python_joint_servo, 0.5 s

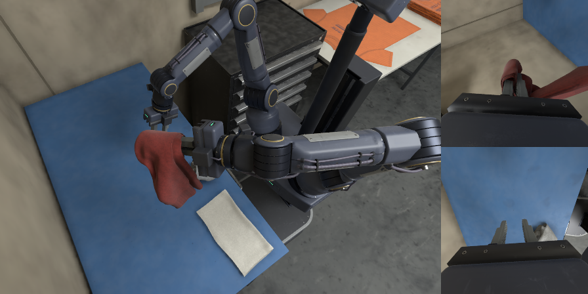R joints -18 14 -21 102 -18 50 -91, 478 -270 1050, 26 0 -97, -96 -9 -25, 33. L joints -17 9 7 87 35 33 7, 529 6 1356, 60 -75 -27, 18 46 -87, 5. Torso joints 530. Base. Camera 625 331 1836, -32 -45 -83, -84 55 2
right.servo_j([-0.312, 0.241, -0.373, 1.776, -0.310, 0.880, -1.585])
right.gripper.move(0.033)
left.servo_j([-0.297, 0.151, 0.123, 1.510, 0.603, 0.569, 0.130])
left.gripper.move(0.005)
torso.move(0.530)
base.move(0.000, 0.000, 0.000)

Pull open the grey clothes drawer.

left.servo_j([-0.399, 0.116, 0.139, 1.533, 0.018, 0.487, -0.365])
left.gripper.move(0.000)
